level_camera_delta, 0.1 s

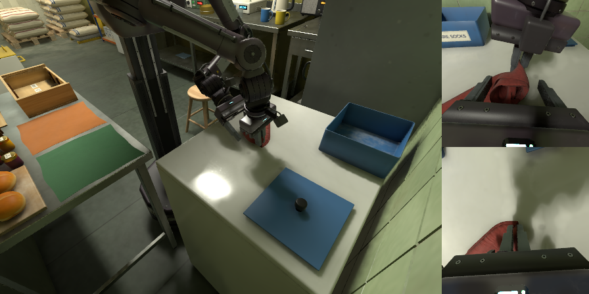R 110 452 529, 16 98 14, -74 21 -64, 7. L 78 441 571, 59 46 -66, -77 8 -63, 90. Base. Camera 478, -3 67 74, 100 4 0

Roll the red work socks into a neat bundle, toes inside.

R500500500500500500498 L503505489500500500500 B500500500
